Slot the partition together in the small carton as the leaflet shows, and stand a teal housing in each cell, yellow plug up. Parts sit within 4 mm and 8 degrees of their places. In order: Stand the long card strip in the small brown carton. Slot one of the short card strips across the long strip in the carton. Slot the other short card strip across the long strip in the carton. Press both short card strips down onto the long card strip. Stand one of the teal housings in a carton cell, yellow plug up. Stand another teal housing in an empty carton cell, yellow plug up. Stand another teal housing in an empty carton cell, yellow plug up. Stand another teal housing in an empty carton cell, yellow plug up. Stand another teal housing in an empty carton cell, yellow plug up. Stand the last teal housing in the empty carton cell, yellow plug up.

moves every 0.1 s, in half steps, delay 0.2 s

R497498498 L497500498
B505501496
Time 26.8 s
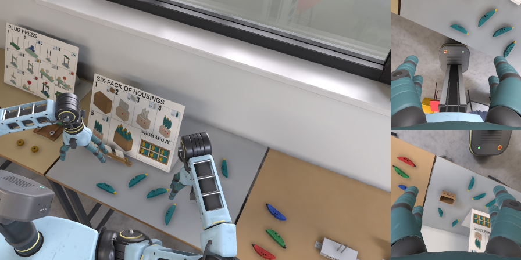C550 R511735383500600500400500505112t519434631i519566631m481566631r481434631e524700310 L419746424500600500600500495112t519566631i519434631m481434631r481566631e347704404

B516502485
B529504472
L499502509 B537505464
B538505464
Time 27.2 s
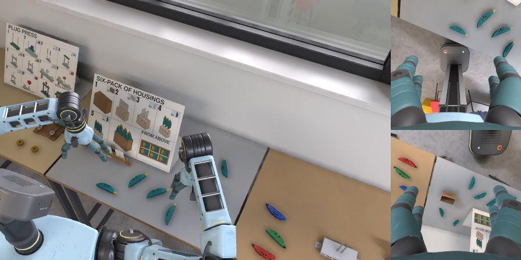C550 R512735383500600500400500507112t519434631i519566631m481566631r481434631e523700311 L422745426500600501600500493112t519566631i519434631m481434631r481566631e348704407

B530504472
B516502485
R498496482
hold
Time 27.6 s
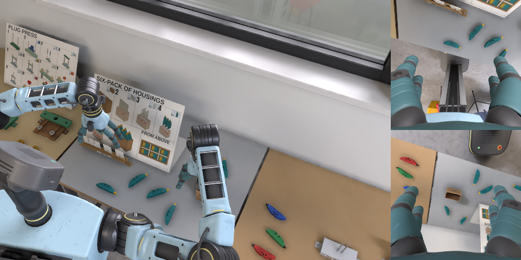C550 R517736391500600499401500516112t519434631i519566631m481566631r481434631e521700315 L431747442500600499599500484112t519566631i519434631m481434631r481566631e355704428

hold
hold
hold
hold
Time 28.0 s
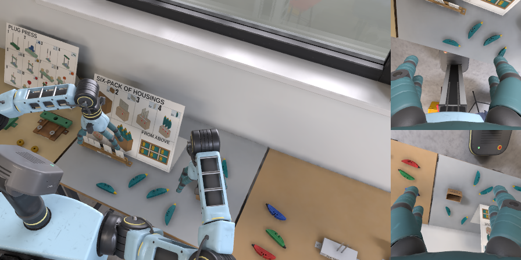C550 R516735387500600501401500517112t519434631i519566631m481566631r481434631e520700314 L431745439500600501599500483112t519566631i519434631m481434631r481566631e356704429

hold
L497496491
hold
hold
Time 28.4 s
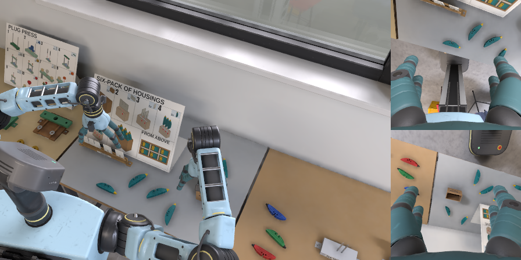C550 R517736389500600500401500517112t519434631i519566631m481566631r481434631e521700315 L431746441500600500599500483112t519566631i519434631m481434631r481566631e356704429

hold
hold
hold
Re511512505
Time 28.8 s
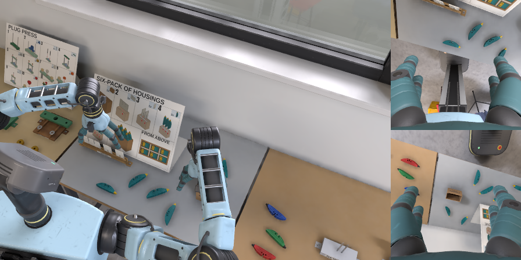C550 R517736389500600500401500517112t519434631i519566631m481566631r481434631e521700315 L431746440500600500599500483112t519566631i519434631m481434631r481566631e356704429

Re524528511
R497500498500498500500t500503500i500497500m500497500r500503500e532540516 L496500499t500497500i500504500m500504500r500496500
R499504502500484500500t500512500i500488500m500488500r500512500e533542519 L486514514498490496500t500488500i500512500m500512500r500488500
R502510504500464500500 L469530532496478492500t500488500i500512500m500512500r500488500
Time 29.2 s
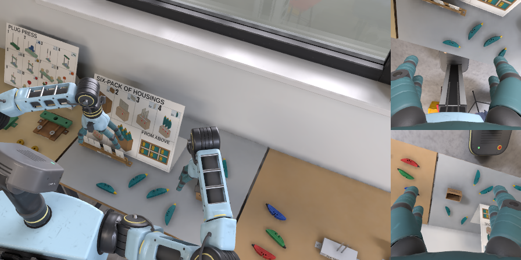C550 R517735389500600500401500517112t519434631i519566631m481566631r481434631e522702315 L431746440500600500599500483112t519566631i519434631m481434631r481566631e356704429

R501518510501438498500t500511500i500489500m500489500r500511500 L448554557492460487500t500489500i500511500m500511500r500489500
R497524515501416498500t500511499i500490499m500490499r500510499 L429572575488446482500t500489500i500511500m500511500r500489500
R491530521501402498500t500511500i500489500m500489500r500511500 L418586588484438480500t500489500i500511500m500511500r500489500
R485534526501396498500t500511500i500489500m500489500r500511500 L414592594481434478500t500489500i500511500m500511500r500489500
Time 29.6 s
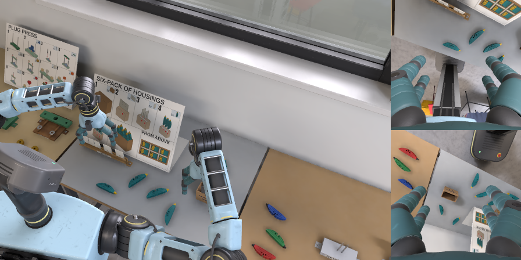C550 R517738390500600500400500494090t519447631i519553632m481553632r481447632e527708318 L426751446505600497600495497090t519553631i519447631m481447631r481553631e351707430

R475538534501396498500t500512500i500488500m500488500r500512500 L416594595479432481500t500489500i500511500m500511500r500489500
R466538540501396498500t500512500i500489500m500489500r500511500 L416594595476432482500t500489500i500511500m500511500r500489500
R459540545501396498500t500512500i500489500m500489500r500511500 L416596595475434483500t500489500i500511500m500511500r500489500
R453542550501396498500t500512500i500488500m500488500r500512500 L416596595472436484500t500488500i500512500m500512500r500488500
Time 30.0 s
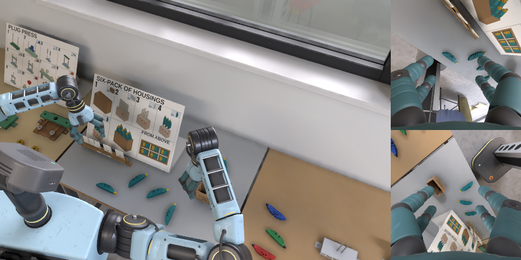C550 R515743395500600501420500440063t519462631i519541631m481541631r481459631e532715324 L413766462519598490593486535064t519539631i519459631m481459631r481541631e336717431

R452540547500406500500t500512500i500488500m500488500r500512500e529592605 L422586585473442487500t500488500i500512500m500512500r500488500
R454534544500418500500t500505500i500488500m500488500r500512500 L433574573476450489500t500492500i500512500m500512500r500488500
R457530539500430500500t500505500i500494500m500494500r500506500 L442564562479456491500t500494500i500506500m500506500r500494500
R454530541503428499500t500503500i500494500m500494500r500506500e502536573 L446566560478458493500i500506499m500506499r500494499
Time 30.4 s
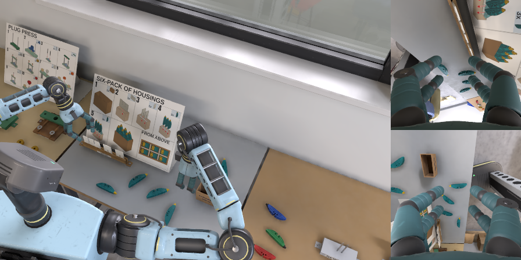C550 R508750403500600500465501406036t519476631i519528632m481528632r481472632e538726339 L400781477532593483573487567037t519525631i519472632m481472632r481528632e329728431

R444536549503416499500t500505499i500495499m500495499r500505499e496530579 L442574567474454492500t500495499i500505499m500505499r500495499
R434542560503404499500t500501500i500498500m500498500r500502500e488530590 L447578563474458492500t500499499i500502499m500502499r500499499
R426548569500398500500i500499500m500499500r500501500e485522595 L465572546480468494500i500501500m500501500r500498500
R421548573500396500500t500499500e481516595 L483552525489480498500t500501500
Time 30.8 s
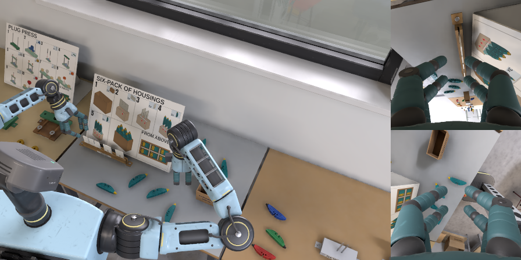C550 R500756411500600501508501400024t519480631i519521631m481521631r481479631e538735352 L392793488541589480553495584024t519520631i519479631m481479631r481521631e331734432

R418550573500396500500e470516600 L497528508
R416548574503396499500e463522600 L498508499500496500500
R413550574503396499500 L501500496
R411552578503396502500
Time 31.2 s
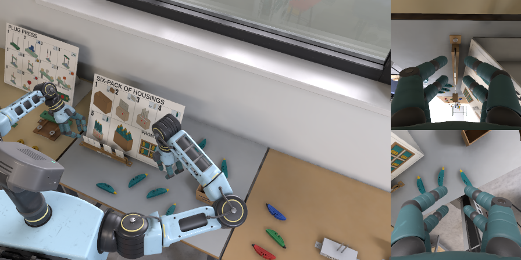C550 R488764423500600500562500422025t519480631i519521631m481521631r481479631e535738368 L388801493545587478543501590025t519520631i519479631m481479631r481520631e337741433

R408554581502396501500
R408554581502396501500
R408554581502396501500
R409554579502396501500
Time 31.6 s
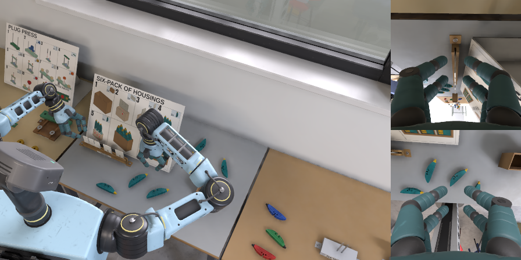C550 R473772436500600500595500470025t519480631i519520631m481521631r481479631e527743384 L389801492545587478543500590025t519520631i519479631m481479631r481520631e337741433

R409554579502394501500e421506573
R409554579503394502500e417502568
R410556582503396502500e413496563
R411558580502398504500e408500557
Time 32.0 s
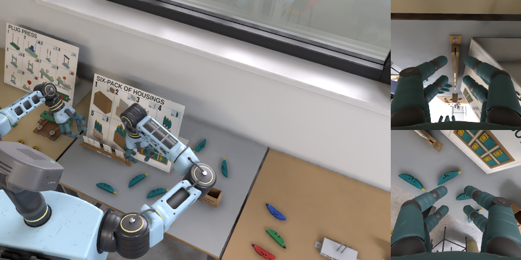C550 R458781450500600499596500529025t519480631i519520631m481521631r481479631e514745398 L389801492545587478543500590025t519520631i519479631m481479631r481520631e337741433

R415558578502400501500e399504551
R427558567502412501500
R446556549503436502500
R470546528502462504500
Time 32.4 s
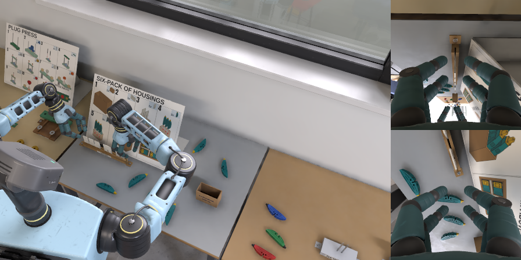C550 R444791463500600499563501577025t519480631i519520631m481521631r481480631e499745408 L388801493545587478543500590025t519520631i519479631m481479631r481520631e337741433

R488530511502482504500
hold
R501504498
hold
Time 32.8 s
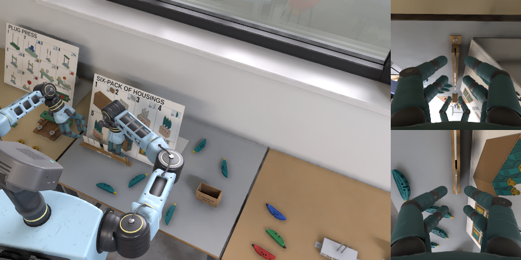C550 R438798468500600499544501590025t519480631i519520631m481521631r481480631e490747412 L388801493545587478543500590025t519520631i519479631m481479631r481520631e337741433

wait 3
R502498497
R503498495 L502496494
hold
hold
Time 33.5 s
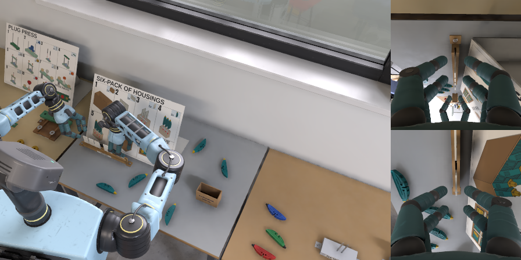C550 R438798468499600500544501590025t519480631i519520631m481521631r481480631e490747411 L388801492545587478543500590025t519520631i519479631m481479631r481520631e337741433

hold
R501514498501500498500t500504500i500495500m500495500r500505500 L506512492503500499500t500496500i500505500m500505500r500495500
R500530500501498498500i500494500m500494500r500506500 L510524488504500501500
R500536500t500504501 L513528487t500496500i500505500m500505500r500495500
R500530500t500504501i500494500m500494500r500506500 L512522489t500496500i500505500m500505500r500495500
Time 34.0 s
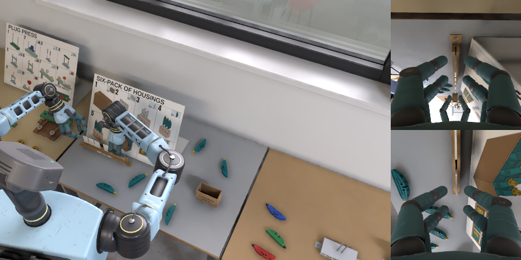C550 R438798468499600500544501590024t519480631i519520631m481520631r481480631e490747411 L389801492545587478543500590023t519520631i519480631m481480631r481519631e336741433

R501518498t500505500i500494500m500494500r500506500 L508512491t500496500i500505500m500505500r500495500
R502508497500500500500t500506500i500494500m500494500r500506500 Lt500496500i500505500m500505500r500495500
Rt500506500i500494500m500494500r500506500 Lt500496500i500505500m500505500r500495500
Rt500506500i500494500m500494500r500506500 Lt500496500i500505500m500505500r500495500
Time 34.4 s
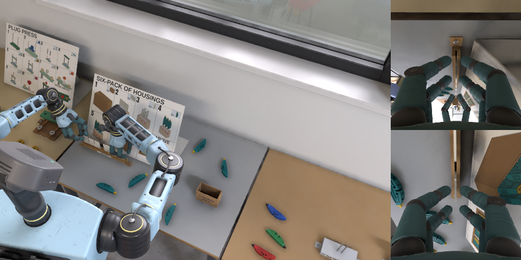C550 R438804469500600500543500590011t519486632i519513631m481513631r481487631e489749411 L391806491545587480543499590012t519514631i519486631m481486631r481513631e335742433

Rt500506500i500495500m500495500r500505500 Lt500496500i500505500m500505500r500495500
Rt500503498i500496498m500496498r500504498 Lt500496500i500505500m500505500r500495500
Rt500505497i500491495m500492496r500508496 Lt500496500i500504500m500500499r500500499
Rt500508495i500486492m500488493r500512493 Lt500499500i500501500m500502499r500498499
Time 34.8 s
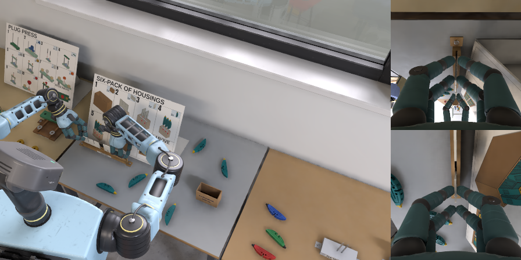C550 R438804468500600500543500590000t519492632i519508632m481507632r481493632e489749411 L391806491545587480543499590002t519509631i519492631m481491631r481508631e335742432

R501492498i500487493 L501494498t500498499i500505498m500507497r500493497
R501482498i500487494m500488494r500512494 L502482497m500507498r500493498
R506460494500506500500 L502456497t500495498i500509496m500511496r500489496
R516436487500516500500 L503422495t500498499i500504498m500506498r500494498
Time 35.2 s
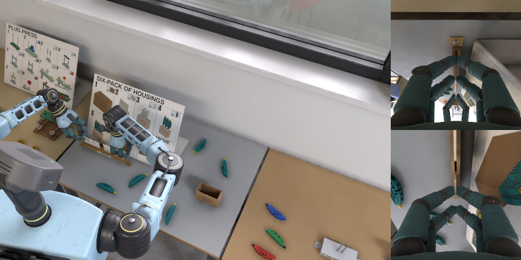C550 R438804469500600500543500590000t519493631i519506631m481506630r481494630e489749411 L391806491545587480543499590000t519508631i519494631m481492631r481508631e335742433

R534424474500536500500 L509390489
R558424459500558500500 L521366483500498500500
R577436445500578500500 L549374465500496500500
R588446439498588499500 L583404442498492499500e493450496
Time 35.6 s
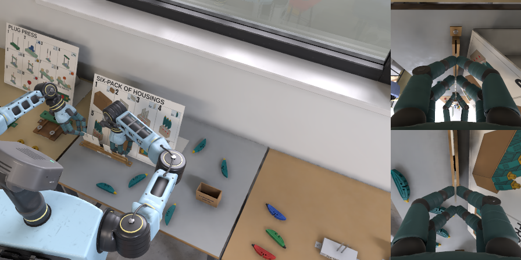C550 R440796467500600500550500587000t519493631i519507631m481506630r481494630e492746411 L391796491545587480543499590000t519507631i519495631m481492632r481507632e333738432

R591454438498592499500e584488452 L614444422498490499500e504466501
R591460438498594499500e582480449 L630476411498490499500
R591462438498594499500e582474441 L635498407498490499500
R590466437498594499500 L637510406498490499500
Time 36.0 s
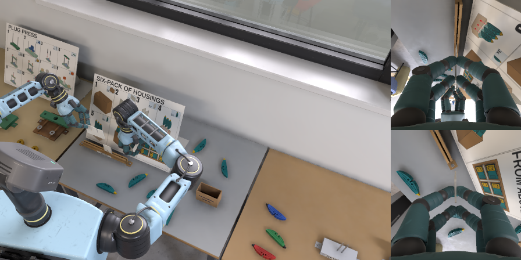C550 R453786458500600500583500556000t519493630i519507631m481506630r481494630e506745404 L402779483546587482540498592000t519507631i519494631m481492632r481507632e331729432

R588468439497592501500 L635516407498490499500
R585470441497588501500 L632516409497490498500
R572480449497574501500 L614520422497490498500t500499499i500503498
R550498464498552499500 L582528441
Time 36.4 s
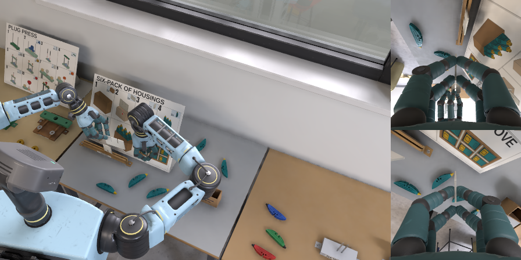C550 R468780449500600500600500507000t519493630i519507631m481506630r481494630e519741394 L424779469546587484534499594000t519507631i519494631m481492632r481507632e336728433

R529510478498532499500 L548528464
hold
R501504496498506499500 Lt500498499
L499502497
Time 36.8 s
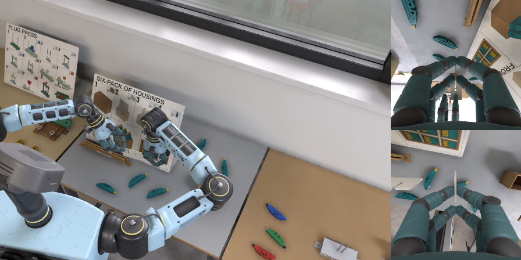C550 R478779442499600500596501473000t519493630i519507631m481506630r481494630e526741386 L440783458547587485530500595000t519508630i519495630m481492632r481507632e344728435

hold
hold
hold
hold
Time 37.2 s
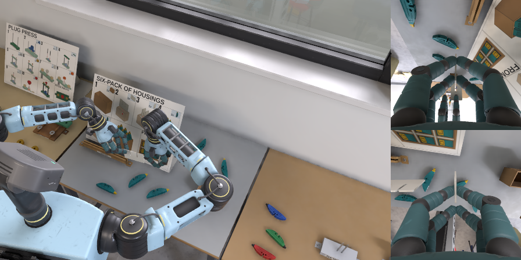C550 R478779442500600499595500470000t519493630i519507631m481506630r481494630e527741385 L441784458548587485530500595000t519508630i519494630m481492632r481507632e345729435

R497500501 L496500499
R496500499
L496500499
hold
R498498499
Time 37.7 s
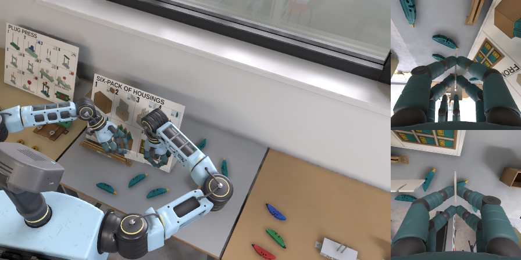C550 R478779442500600499595500470000t519493630i519507631m481506630r481494630e526741385 L441784458548587485530500595000t519508630i519494630m481492632r481507632e345729435

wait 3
B499494498
B498483494
L502498497 B497471490
B495460487
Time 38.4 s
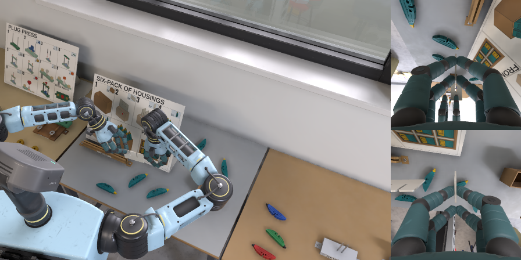C550 R478779442500600499595500470000t519493630i519507631m481506630r481494630e527741385 L441784458548586485530500595000t519508630i519494630m481492632r481507632e345729435

B494451484
B493444482
B492441480
B491439480
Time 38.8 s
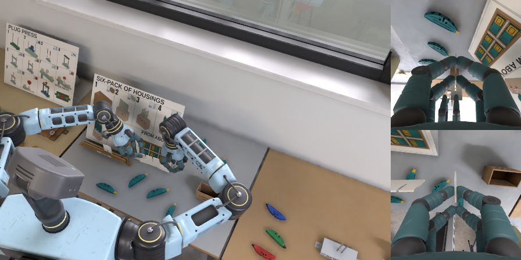C550 R497779435500600499594500466000t519493630i519507631m481506630r481494630e543741376 L460784452547586483534500594000t519508630i519494630m481492632r481507632e364729432

B492440480
B493444481
B494451483
B495459486
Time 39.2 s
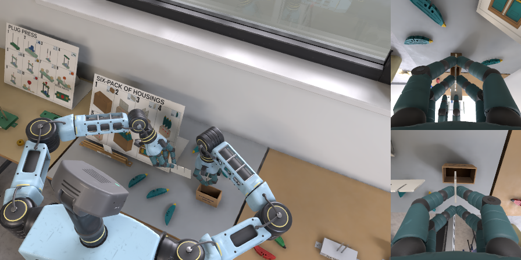C550 R526779422500600499592500461000t519493630i519507631m481506630r481494630e569741361 L491784441546587480539500592000t519508630i519494630m481492632r481507632e393729427

B496469490
B497480493
hold
hold
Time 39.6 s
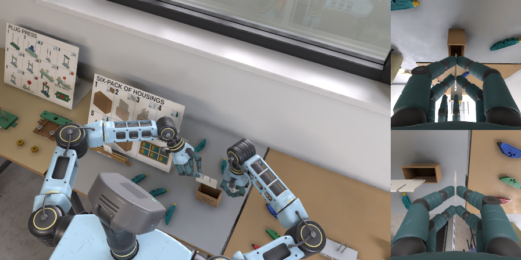C550 R548780411499600499590500457000t519493630i519507631m481506630r481494630e587741349 L513784432545587478543500590000t519508630i519494630m481492632r481507632e414729422

hold
hold
hold
hold
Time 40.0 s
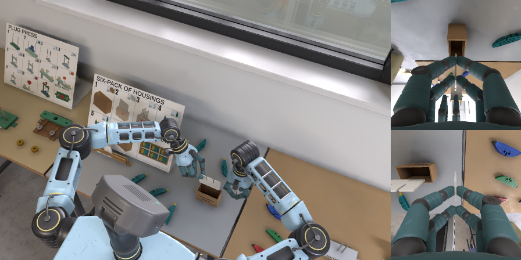C550 R549779410500600499590500457000t519493630i519507631m481506630r481494630e589741348 L514784431545586478543500590000t519508630i519494630m481492632r481507632e416729422

hold
hold
hold
hold
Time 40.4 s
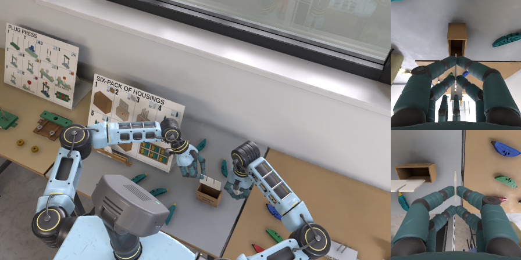C550 R549779410500600499590500457000t519493630i519507631m481506630r481494630e589741347 L515784431545587478543500590000t519508630i519494630m481492632r481507632e416729422

hold
R497498498t500507497i500486493
R489496502
R478494507
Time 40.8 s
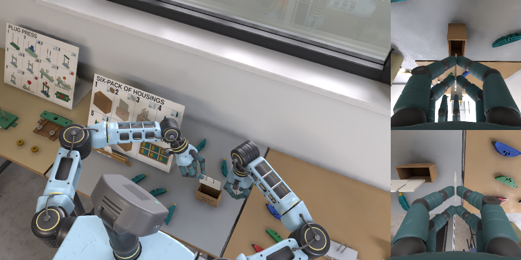C550 R549779410500600499590500457000t519493630i519507631m481506630r481494630e589741347 L515784431545587478543500590000t519508630i519494630m481492632r481507632e416729422

R467494514
R458492516
R455492518
R453490517e477488538
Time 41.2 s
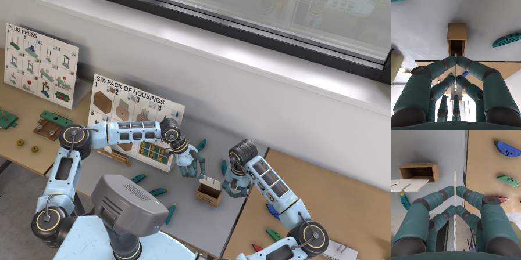C550 R547779411500600499590500457000t519493631i519506631m481506630r481494630e588741349 L515784431545587478543500590000t519508630i519494630m481492632r481507632e416729422

R452490519e479478536
R454490520 L498500499
R454492520 L498510499
R454492520 L497522501498500499500
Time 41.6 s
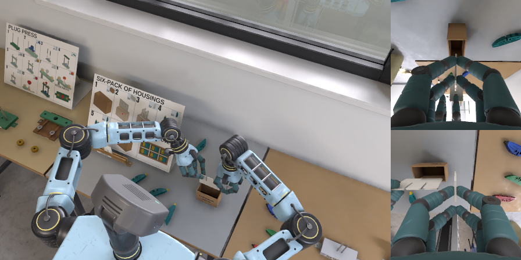C550 R540778414500600499590500457000t519493631i519506631m481506630r481494630e585739355 L515784431545587478543500590000t519508630i519494630m481492632r481507632e416729422

R452492519 L499536502
R455494518503500499500 L499546502498498499500
R463508512 L498550499
R476522508 L499552497
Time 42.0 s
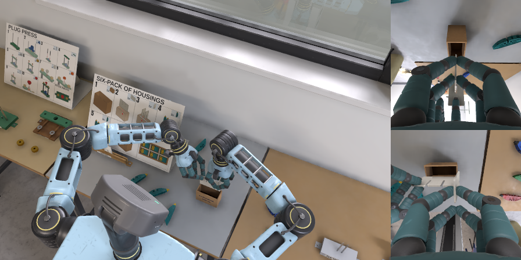C550 R532776418500600499590500457000t519492631i519506631m481506630r481494630e580737361 L515787431545586478543501590000t519508630i519494630m481492632r481507632e417730422

R486536503 L499552497
R496544499 L499552497
R498548499t500509496i500488494 L499552497
R499548497 L499550497
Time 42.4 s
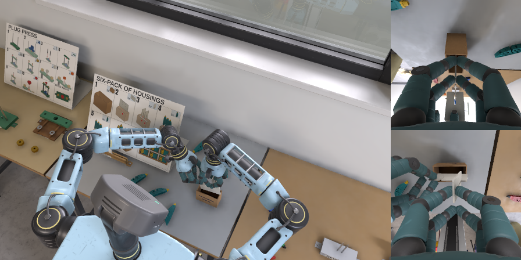C550 R527779420500600500590500457000t519491631i519505630m481506630r481494630e578739364 L515796432546586477543501590000t519508630i519494630m481492632r481507632e417735422

R499542497 L499542497
R499532497 L499532497
R501520498 L498520499
hold
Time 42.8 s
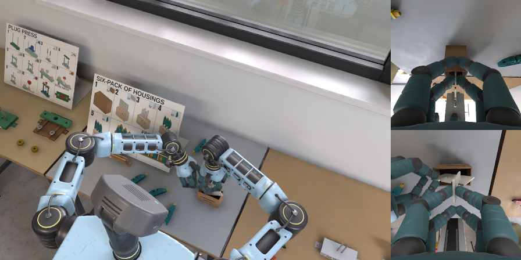C550 R527787420500600500590500457000t519492631i519506630m481506630r481494630e578742364 L515804431546586477543501590000t519508630i519494630m481492632r481507632e418739422

L497506501500500500500
L497506501
hold
R501506498i500490495
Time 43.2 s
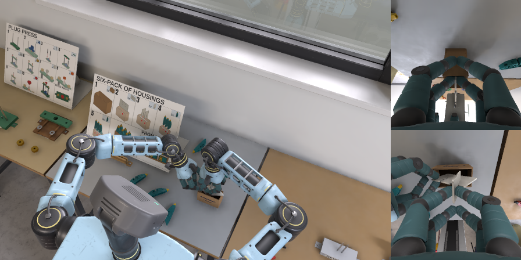C550 R527788420500600501590500457000t519491631i519505630m481506630r481494630e578742363 L515806431546586477543501590000t519508630i519494630m481492631r481507631e419740422

hold
hold
hold
hold
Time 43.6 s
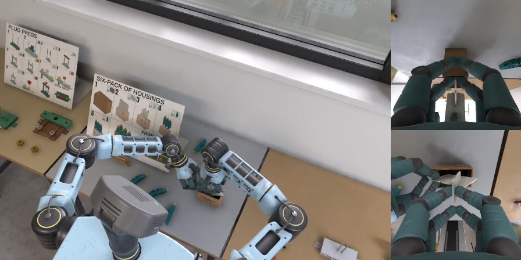C550 R527788420500600501590500457000t519491631i519505629m481506630r481494630e578743363 L515806431546586477543501590000t519508630i519494630m481492631r481507631e418740422

hold
hold
hold
hold
hold
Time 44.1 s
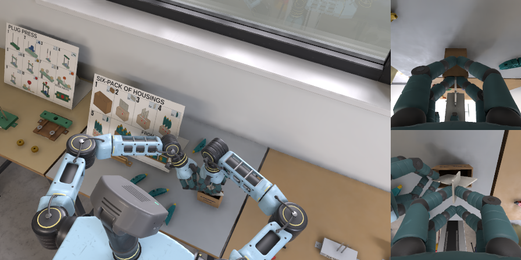C550 R527789420500600501590500457000t519491631i519505629m481506630r481494630e578743363 L515806431546586477543501590000t519508630i519494630m481492631r481507631e418740422

hold
Ri500490496
hold
hold
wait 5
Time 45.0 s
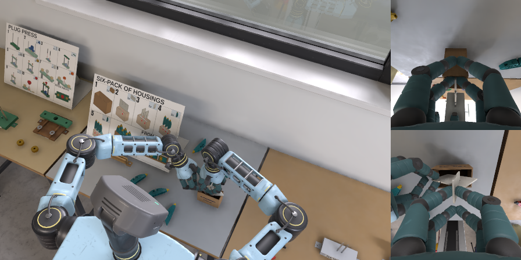C550 R527789420500600501590500457000t519491631i519505630m481506630r481494630e578743363 L515806431546586477543501590000t519508630i519494630m481492631r481507631e418740422

hold
hold
hold
hold
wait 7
